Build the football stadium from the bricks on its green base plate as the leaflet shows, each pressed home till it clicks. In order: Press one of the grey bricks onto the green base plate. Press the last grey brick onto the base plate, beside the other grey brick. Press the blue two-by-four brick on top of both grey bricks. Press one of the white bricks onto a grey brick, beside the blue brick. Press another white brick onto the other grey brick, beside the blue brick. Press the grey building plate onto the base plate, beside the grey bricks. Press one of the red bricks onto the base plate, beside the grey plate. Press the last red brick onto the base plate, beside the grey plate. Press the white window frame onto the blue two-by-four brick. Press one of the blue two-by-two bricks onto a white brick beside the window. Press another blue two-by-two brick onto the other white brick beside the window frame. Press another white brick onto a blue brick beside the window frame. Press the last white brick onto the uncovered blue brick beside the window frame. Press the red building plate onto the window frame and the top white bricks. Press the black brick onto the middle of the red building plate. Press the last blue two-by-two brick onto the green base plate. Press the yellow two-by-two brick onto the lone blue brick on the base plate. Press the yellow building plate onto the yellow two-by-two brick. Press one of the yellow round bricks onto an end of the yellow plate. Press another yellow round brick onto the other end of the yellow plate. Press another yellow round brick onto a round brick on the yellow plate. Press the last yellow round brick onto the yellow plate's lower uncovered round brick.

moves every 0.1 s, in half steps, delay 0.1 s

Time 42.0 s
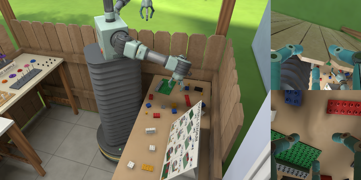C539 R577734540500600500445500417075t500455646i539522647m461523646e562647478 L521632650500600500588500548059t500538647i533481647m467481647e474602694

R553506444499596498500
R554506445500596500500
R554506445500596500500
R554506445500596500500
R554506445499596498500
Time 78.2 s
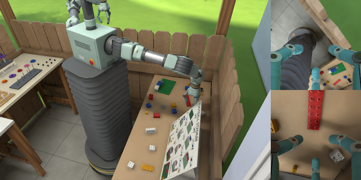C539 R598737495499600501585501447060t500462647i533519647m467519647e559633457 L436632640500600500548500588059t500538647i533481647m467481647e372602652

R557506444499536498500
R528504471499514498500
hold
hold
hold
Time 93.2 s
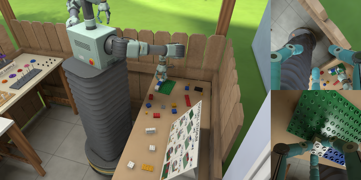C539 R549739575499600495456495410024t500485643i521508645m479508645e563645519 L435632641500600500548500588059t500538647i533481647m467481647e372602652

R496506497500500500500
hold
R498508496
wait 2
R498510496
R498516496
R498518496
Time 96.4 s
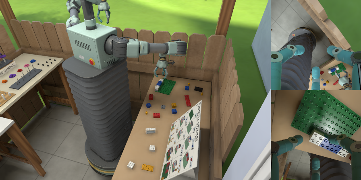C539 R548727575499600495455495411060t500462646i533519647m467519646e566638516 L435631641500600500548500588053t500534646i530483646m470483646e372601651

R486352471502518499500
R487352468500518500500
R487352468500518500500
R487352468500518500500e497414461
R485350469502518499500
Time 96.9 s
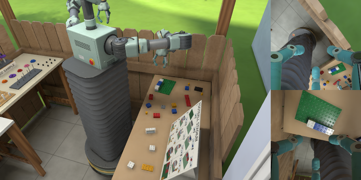C539 R546695569500600497444497417060t500462646i533519647m467519646e568620506 L435631641500600500548500588053t500534646i530483646m470483646e372601652

R485352469502518499500
R485352469502518499500
R485352469500518500500
R485352469500518500500
R485350469501518502500
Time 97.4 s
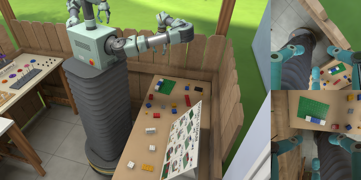C539 R543662563500600499433499425060t500462646i533519647m467519646e566603497 L435631641500600500548500588053t500534646i530483646m470483646e372601651

R486356471503518501500
R488384475502514499500
R490420480500508500500
R495460489
hold
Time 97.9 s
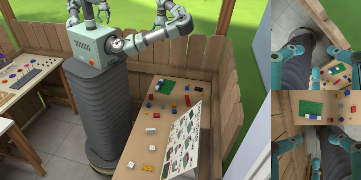C539 R541634557500600500425500433060t500462646i533519647m467519646e562590491 L435631641500600500548500588053t500534646i530483646m470483646e372601651

hold
hold
hold
hold
hold
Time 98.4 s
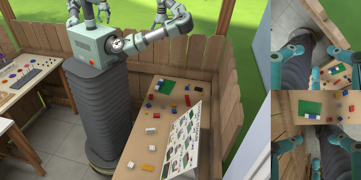C539 R541632557499600500425499434060t500462646i533519647m467519646e561589491 L435631641500600500548500588053t500534646i530483646m470483646e372601651

R498502496
R498502496 L496500497
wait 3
Lt500501500
Lt500507502i506496502m494496502
Lt500521504i519489504m481489504
Lt500535503i532481502m468481502
Lt500538498i534480498m466480498
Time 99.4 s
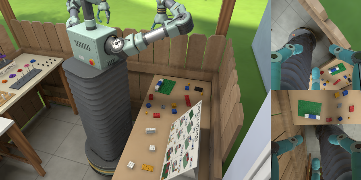C539 R541632556500600500425499434060t500462646i533519647m467519646e561589491 L435631641500600500548500588069t500543649i537479649m463479649e372601651

Lt500527496i524486496m476486496
Lt500515497
hold
hold
Lt500499500 B500500499
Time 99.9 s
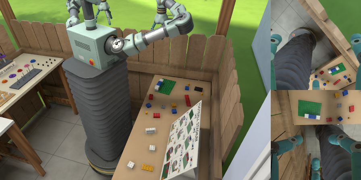C539 R541632556500600500425499434060t500462646i533519647m467519646e561589491 L435631641500600500548500588142t500583647i571459647m429459647e372601651

B497499490
B493497473
B487494454
B484492440
B481492433
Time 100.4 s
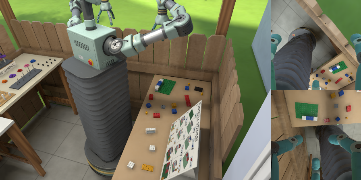C539 R542632548500600499421499439060t500462646i533519647m467519646e558589480 L442631639500600500553500585142t500582647i571459647m429459647e379601652

L502500490500500500500 B481492432
B483493439
B487494452
B492496471
B496498485
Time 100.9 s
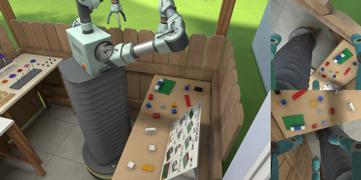C539 R541632512499600501410500457060t500462646i533519647m467519646e543589445 L463631622500600500570500572142t500582647i571459647m429459647e405601651

B497497483
B493494467
B489490449
B486488437
B485486431
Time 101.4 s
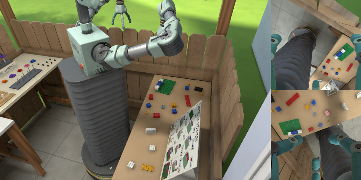C539 R540632500499600499406499466060t500462646i533519647m467519646e535589430 L473632617500600499577501564142t500582647i571459647m429459647e417602648

B485486433
B487488443
B490492458
B495496477
B497498486
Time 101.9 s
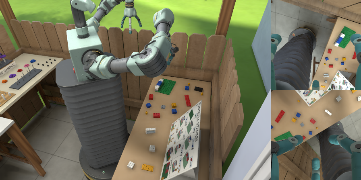C539 R532632464499600501401500486060t500462646i533519647m467519646e513589400 L490631593500600501588500547142t500582647i571459647m429459647e443601638

L497504508 B497495479
B494490461
B492486445
B490483435
B490482432
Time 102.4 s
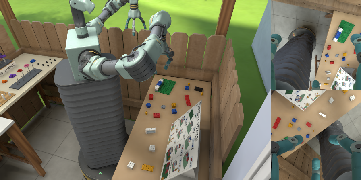C539 R527632452499600499400499496060t500462646i533519647m467519646e500589387 L498632584500600499593501538142t500582647i571459647m429459647e456602631

B490483437
B492487449
B495492465
B498496482
B499496485
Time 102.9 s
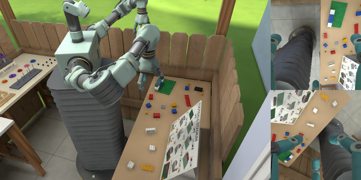C539 R512632421500600501401500516060t500462646i533519647m467519646e475589365 L510631556500600501598500519142t500582647i571459647m429459647e478602613

B498492474
B497487455
B495483440
B494481432
B494481432
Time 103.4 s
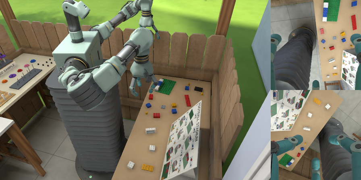C539 R504632409499600500404499527060t500462646i533519647m467519646e459589354 L517632543500600500600500508142t500582647i571459647m429459647e491601600

B495483439
B497486451
B498492469
hold
hold
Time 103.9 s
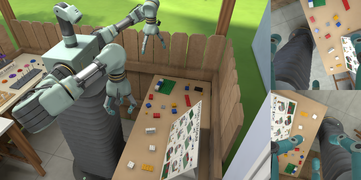C539 R483632384500600501410500545060t500462646i533519647m467519646e431589341 L522631513500600501599500489142t500582647i571459647m429459647e508602577

hold
hold
hold
hold
L497514495500506500500t500493500i494503500m506503500
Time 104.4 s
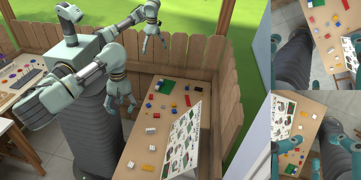C539 R484632385500600500411499545060t500462646i533519647m467519646e430589341 L523631515500600500599500489142t500582647i571459647m429459647e509601577

L503532496500514500500t500488500i490506500m510506500
L509554496500524500500t500489500i490506500m510506500
L513566494500530500500t500491499i491506499m509506499
L513574489500532500500t500494500i491506500m509506500
L510576489500534500500t500495500i490506500m510506500
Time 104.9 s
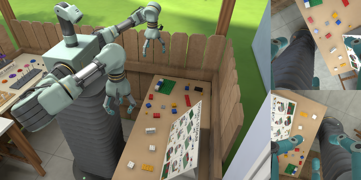C539 R484632385500600500411500545060t500462646i533519647m467519646e430589341 L524638513500600500597500477121t500569647i559466647m441466647e510606577

L510576489499534498500t500494500i489506500m511506500
L510574489499534498500t500493500i490505500m510505500
L512576488499534498500t500492500i490506500m510506500
L513576489500534500500t500492500i490506498m510506498
L513576489500536500500t500492499i490506494m510506494
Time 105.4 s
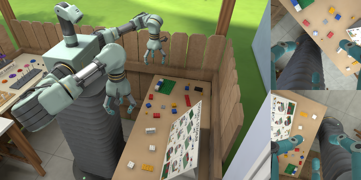C539 R484632385500600500411499545060t500462646i533519647m467519646e430589341 L527654510500600500588500453092t500559647i544474647m456474647e512614576

L513576489500534500500t500491499i490506490m510506490
L510576489500534500500t500491500i495503494m505503494
L510576489497534499500t500488495i496502495m504502495
L510576489497534499500t500488491
L513576489499534498500t500490494i495503497m505503497
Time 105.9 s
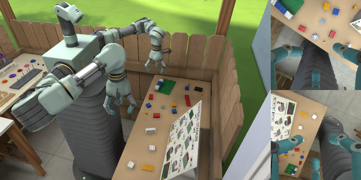C539 R484632385500600500411499545060t500462646i533519647m467519646e430589341 L530671508500600501573501432062t500544645i532482638m468482638e513622575

L513576489500534500500t500489500i486508493m514508493
L513576489500536500500t500500501i501499500m499499500
L513574489500534500500t500498496i501500500m499500500
L513574489499534498500t500503495i508495503m492495503
L510574489499534498500
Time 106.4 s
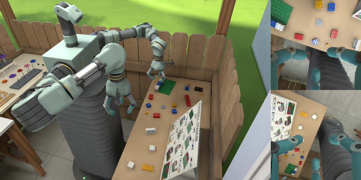C539 R484632385500600500411500545060t500462646i533519647m467519646e430589341 L533687505500600500553501415047t500533639i526485635m474485635e515630573

L512576488499534498500i503498501m497498501
L513576489500534500500
L513576489500534500500
L513574489500536500500
L511576490499536498500
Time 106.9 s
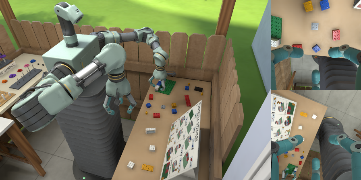C539 R484632385500600500411500545060t500462646i533519647m467519646e430589341 L536703503500600501530501404054t500535636i530483636m470483636e516637569

L512576488499534498500
L510576489499534498500
L512574488500534500500
L513574489500534500500
L513576489500534500500
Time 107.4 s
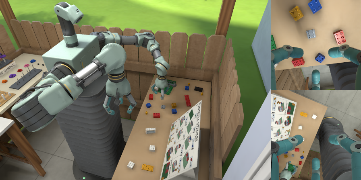C539 R484632385500600500411500545060t500462646i533519647m467519646e430589341 L539720500500600501503501400054t500535636i530483636m470483636e517644564

L513576489499534498500
L511576490499534498500
L511572490499530498500
L509558491500520500500
L505542493500510500500
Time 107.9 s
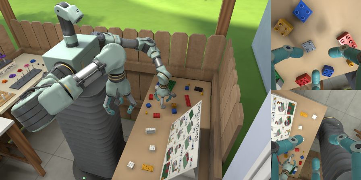C539 R484632385500600500411500545060t500462646i533519647m467519646e430589341 L543736498500600501478501402054t500535636i530483636m470483636e517652558

L503522496
hold
hold
hold
hold
hold
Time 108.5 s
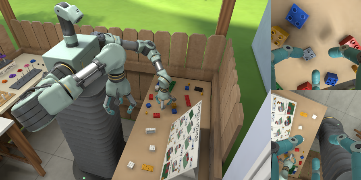C539 R484632385500600500411500545060t500462646i533519647m467519646e430589341 L544741496500600501474501403054t500535636i530483636m470483636e517655555

L501502502
hold
hold
L498500501
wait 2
L495520503
L493538503497498499500
L491548504
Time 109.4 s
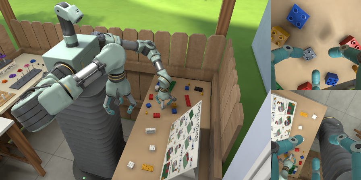C539 R484632385500600500411499545060t500462646i533519647m467519646e430589341 L544741497500600501474501403054t500535636i530483636m470483636e517655555

L495540504
L497528504
L498520501
L500514500
L497512499
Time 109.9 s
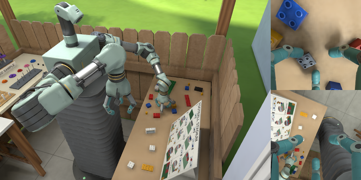C539 R484632385500600500411499545060t500462646i533519647m467519646e430589341 L543749497500600500475500403054t500535636i530483636m470483636e516660555

hold
L498504501
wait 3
L498502501
hold
L498504501
L498506501
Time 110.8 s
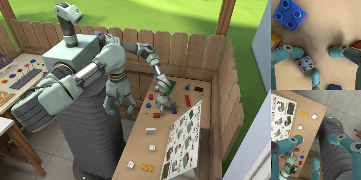C539 R484632385500600500411499545060t500462646i533519647m467519646e430589341 L543751497500600500475500403054t500535636i530483636m470483636e516661554

hold
L498506501t500499499
Lm500500501
Lt500500501
Lt500501501
Li501500501
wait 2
Lt500495497i496503497m504503497
L498504501
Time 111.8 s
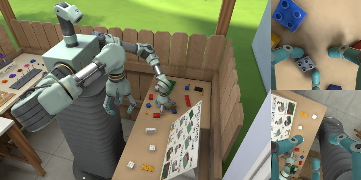C539 R484632384500600500411500545060t500462646i533519647m467519646e430589341 L543751497500600500475500403053t500534636i530483636m470482636e516661554

Lm504503497
Li497502499m503502499
Li495503500m505502500
Lm505502500
Lt500499500i495502500m505502500
